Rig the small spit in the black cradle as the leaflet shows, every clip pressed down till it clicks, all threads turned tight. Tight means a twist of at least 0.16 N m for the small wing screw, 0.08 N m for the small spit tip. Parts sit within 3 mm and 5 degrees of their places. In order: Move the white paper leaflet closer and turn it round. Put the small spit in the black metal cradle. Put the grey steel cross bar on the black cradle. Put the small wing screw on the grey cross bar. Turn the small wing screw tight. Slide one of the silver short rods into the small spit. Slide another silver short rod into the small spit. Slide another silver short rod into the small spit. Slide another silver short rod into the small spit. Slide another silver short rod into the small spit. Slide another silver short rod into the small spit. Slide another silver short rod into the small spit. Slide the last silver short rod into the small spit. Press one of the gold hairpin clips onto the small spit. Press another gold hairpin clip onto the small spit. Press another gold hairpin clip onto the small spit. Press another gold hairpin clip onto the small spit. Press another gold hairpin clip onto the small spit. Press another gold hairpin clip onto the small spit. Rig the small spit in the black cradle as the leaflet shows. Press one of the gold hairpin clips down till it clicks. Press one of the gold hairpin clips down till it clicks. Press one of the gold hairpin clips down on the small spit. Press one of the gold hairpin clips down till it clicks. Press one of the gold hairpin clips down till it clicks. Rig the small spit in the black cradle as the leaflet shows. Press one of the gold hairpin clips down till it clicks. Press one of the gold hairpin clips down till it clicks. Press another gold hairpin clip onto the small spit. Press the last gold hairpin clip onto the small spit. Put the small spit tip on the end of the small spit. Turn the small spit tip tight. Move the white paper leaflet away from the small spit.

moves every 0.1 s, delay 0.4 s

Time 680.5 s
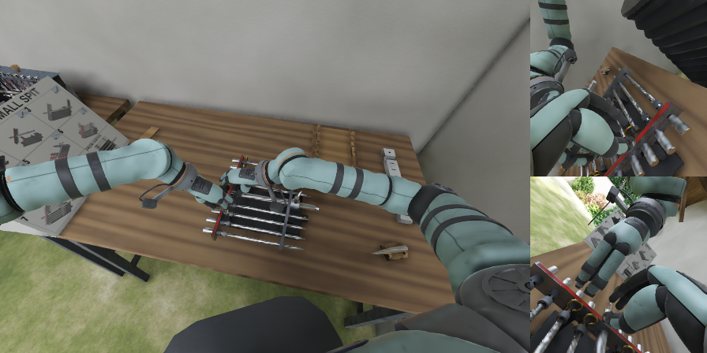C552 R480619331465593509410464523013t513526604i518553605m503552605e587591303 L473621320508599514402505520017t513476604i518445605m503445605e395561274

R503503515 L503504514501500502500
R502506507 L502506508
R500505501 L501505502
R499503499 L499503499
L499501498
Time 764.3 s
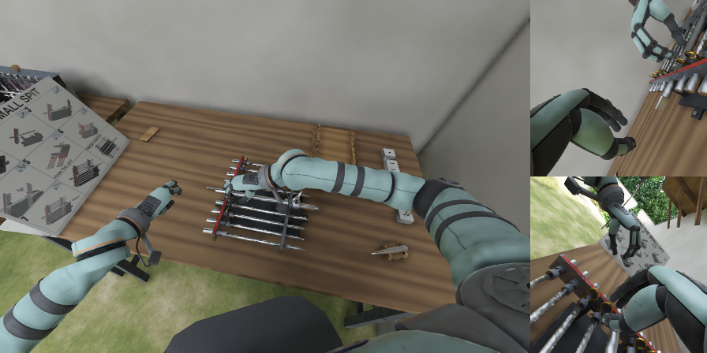C552 R483624327469595505406469515018t512524604i517555606m504554605e589588304 L443619324500579562456556429018t512476604i517446605m503445605e391606221

R500501499
R500501499500500500500
R500501499500497500500m500500501
R501501500500494500500
R501501500500492500500
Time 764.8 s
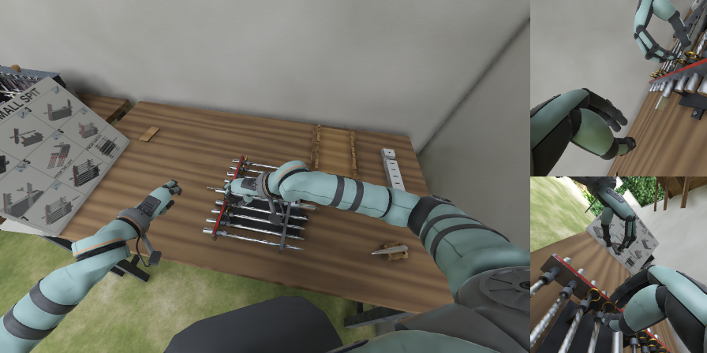C551 R483625326471595511410469531018t512524604i517555606m504554605e588596299 L443619324500579562456556429018t512476604i517446605m503445605e391606221

R502502501500491500500
R502502501499491499500
R501501501499491499500
R501501500500492500500
R501501500500494500500
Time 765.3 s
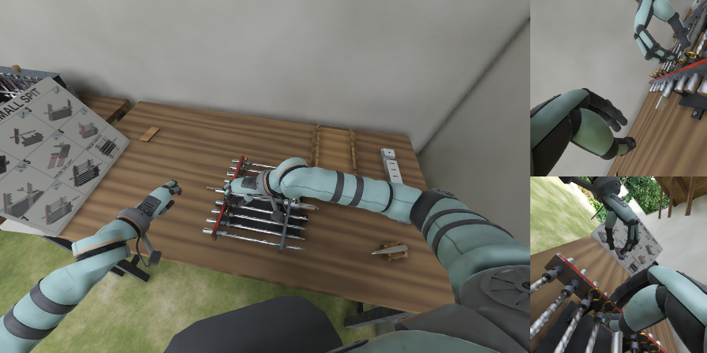C551 R482625327469595508408468523018t512524604i517555606m504555605e588593301 L443619324500579562456556429018t512476604i517446605m503445605e391606221

R501501500m499499501
hold
hold
hold
Rm501498500
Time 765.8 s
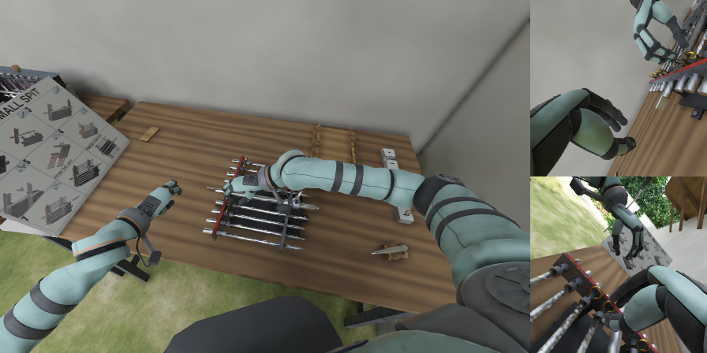C551 R483625327469595504406468510018t512524604i517555606m504555605e589587305 L443619324500579562456556429018t512476604i517446605m503445605e391606221

hold
Rm501498499
hold
Rm500498499
hold
